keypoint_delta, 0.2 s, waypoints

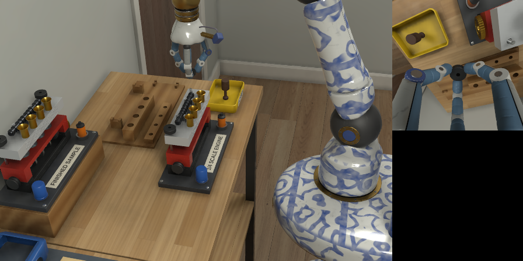R -51 734 1258, 0 100 0, -91 0 -42, 23, tips 0 -19 146, 18 10 146, -17 9 146. Base. Camera 872, -3 60 80, 100 5 0

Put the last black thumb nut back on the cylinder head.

R501480482478500503521500495t500506497i492496496m509495496
